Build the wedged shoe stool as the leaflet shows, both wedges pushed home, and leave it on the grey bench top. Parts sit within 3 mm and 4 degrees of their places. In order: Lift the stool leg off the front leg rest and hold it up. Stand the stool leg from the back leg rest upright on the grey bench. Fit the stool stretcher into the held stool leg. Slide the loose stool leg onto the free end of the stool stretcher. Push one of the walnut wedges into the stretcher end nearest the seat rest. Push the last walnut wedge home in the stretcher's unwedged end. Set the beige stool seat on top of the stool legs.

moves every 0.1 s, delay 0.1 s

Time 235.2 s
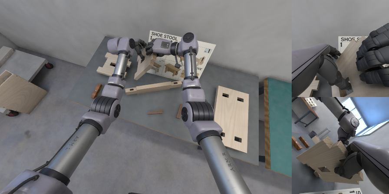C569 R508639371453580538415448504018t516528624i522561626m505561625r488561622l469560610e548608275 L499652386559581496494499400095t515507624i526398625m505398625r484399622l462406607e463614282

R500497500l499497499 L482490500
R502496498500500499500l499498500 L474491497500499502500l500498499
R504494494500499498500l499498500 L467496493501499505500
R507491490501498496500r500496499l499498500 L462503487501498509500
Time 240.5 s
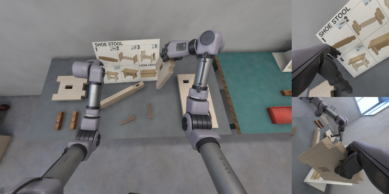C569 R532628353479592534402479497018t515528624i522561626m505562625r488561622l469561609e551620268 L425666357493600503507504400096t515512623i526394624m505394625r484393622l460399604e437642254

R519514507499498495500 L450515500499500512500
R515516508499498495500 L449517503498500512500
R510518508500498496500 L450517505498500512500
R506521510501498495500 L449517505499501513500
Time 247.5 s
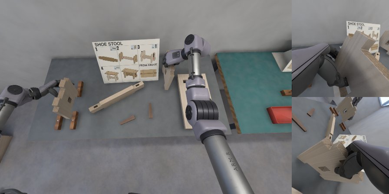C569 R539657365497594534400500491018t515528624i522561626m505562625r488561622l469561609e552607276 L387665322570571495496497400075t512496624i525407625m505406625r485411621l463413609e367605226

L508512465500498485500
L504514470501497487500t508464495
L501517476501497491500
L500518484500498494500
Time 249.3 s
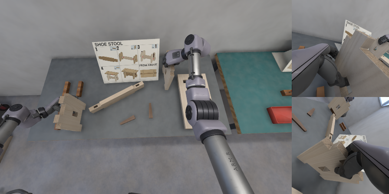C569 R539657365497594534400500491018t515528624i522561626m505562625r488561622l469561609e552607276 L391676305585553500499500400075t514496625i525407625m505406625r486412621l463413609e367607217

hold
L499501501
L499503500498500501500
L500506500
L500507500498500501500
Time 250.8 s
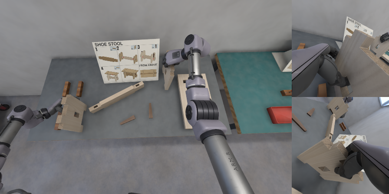C569 R539658365497594534400500491018t515528624i522561626m505562625r488561622l469561609e552607276 L391681305584554499499499400075t516496625i525407625m505407626r486413621l463413609e369611218

hold
Lr500504500
Lt506464495r500505500
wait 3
Lt506466496i498520500r500505500
L500501501500500500500t503483500i499509501m500505500r500502500
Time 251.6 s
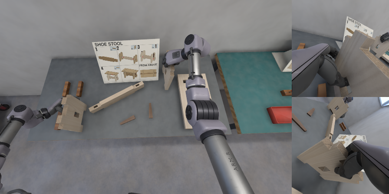C569 R539657365497594534400500491018t515528624i522561626m505562625r488561622l469561609e552607276 L391681305584554499499499400075t514496625i525407626m505406626r486412622l463413609e369611218

L499502500500500501500t500501500i500499500m500500501r500499500
Lm500499500l500499500
L499501500499500500500i500499500m500499500r500498500
Lt499500500r500498500l500499500
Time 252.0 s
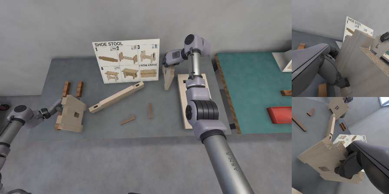C569 R539658365497594534400500491018t515528624i522561626m505562625r488561622l469561609e552607276 L391682305583555499499499400079t514499624i525405625m505405626r486412622l463412609e369611218

Lt500501500i500499500m500499500r500498500l500498499
Lt500505500i500495500m500495500r499494500l499495498
Lt501509500i501493500m500490500r499490500l498490496
L497499500t501510499m500490499r499487500l498490496
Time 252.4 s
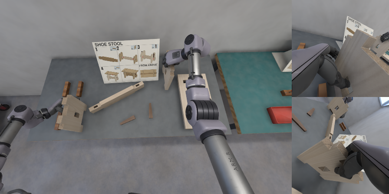C569 R539658365497594534400500491018t515528624i522561626m505562625r488561622l469561609e552607276 L391682305584555499499499400083t514501624i525403625m505403626r485409622l463411609e369611218

L493499500i500496499m500495499
L488498501l499495498
L483498501i500499500m500501500
L481497501m500501500
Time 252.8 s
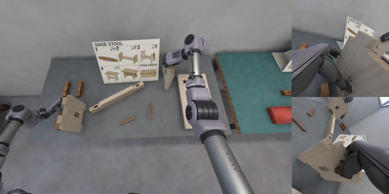C569 R539658365497594534400500491018t515528624i522561626m505562625r488561622l469561609e552607276 L388682305584555499499499400096t515510624i526396625m505394625r484396622l461401605e369611219

L481497501
L486498501
L491499500
L496499500
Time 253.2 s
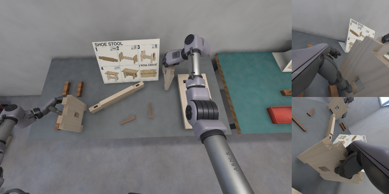C569 R539657365497594534400500491018t515528624i522561626m505562625r488561622l469561609e552607276 L381680305584555499499499400096t515510623i526396625m505395625r484396622l461401605e370611222

hold
hold
hold
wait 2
L501501501
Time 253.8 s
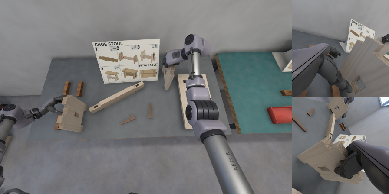C569 R539658365497594534400500491018t515528624i522561626m505562625r488561622l469561609e552607276 L380680305584555499499499400096t515510623i526396625m505395625r484396622l461400605e370611222

hold
hold
hold
L499497507500499502500t500495501i500502500m500502500r500502500l500502501
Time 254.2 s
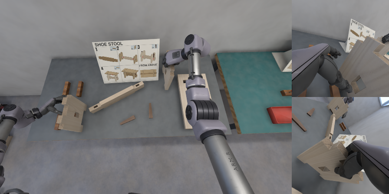C569 R539657365497594534400500491018t515528624i522561626m505562625r488561622l469561609e552607276 L380681305584555499499499400096t515510623i526396625m505395625r484396622l461400605e370611222

L498494516499497504500t500491501i499505500m500506500r500505500l501505502
L496488528499494506500t500489501i499508500m500509500r501508500l502507503
L496483538499492508500t500489500i499509500m500510500r501510500l502508503
L498478545499491509500t500489500i499510500m500511500r501511500l501507502
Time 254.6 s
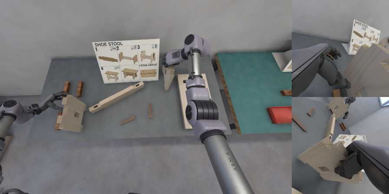C569 R539658365497594534400500491018t515528624i522561626m505562625r488561622l469561609e552607276 L379678313580560503505497400082t515500625i525404625m505403625r485402622l463409608e369610223

L502476547499491510500t500489500i499510500m500511500r501511500
L508477544500491510500t500495500i499511500m500511500r501511500l500502499
L515479539500492509500t500496500i499505500m500505500r500505500
L522485531500493508500t500501500i500501500m500500501r500504500l500500499
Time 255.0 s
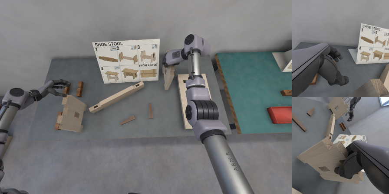C569 R539657365497594534400500491018t515528624i522561626m505562625r488561622l469561609e552607276 L380669331571570511518497402059t515490625i524417625m505416625r486416622l464417610e369610227

L528490524499495507500t500493500i500502500m500501500l500501499
Ri499482493m500492497r500494497 L534496516498496507500t500500499i500502500
L538499512498496507500t500498500m500501500
L541502506498495506500t500502500m500502500
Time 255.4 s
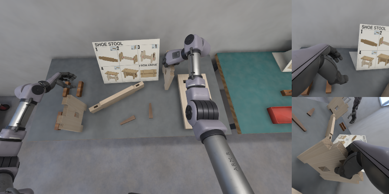C569 R539657365497594534400500491018t515528624i522561626m505562625r488561621l469561609e552607276 L391665340562577514525497403054t515487624i524419625m505417625r486418622l465418609e375617229

Rr500495498 L545504502497495506500
L548507496497495506500
L551509493498495506500
L553512488499494505500
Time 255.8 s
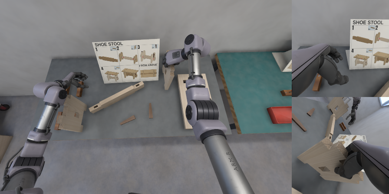C569 R539657365497594534400500491018t515529624i522562626m505562625r488561621l469561609e552607276 L410667340554583515532496405054t515488624i524419625m505419625r486419622l465418609e388631228

L554514485500494504500
L552517482501494503500
L550518481501494502500
L546519480501493502500
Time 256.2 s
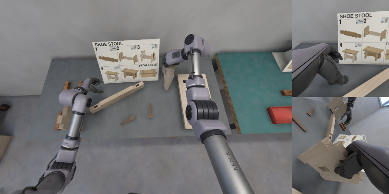C569 R539657365497594534400500491018t515529624i522562626m505562625r488561621l469561609e552607276 L431673334548585520541498409054t515488624i524419625m505419625r486419622l465418609e413647222

L541517481501493502500
L531513485500494502500
L520508490500496502500
L508504496500498501500
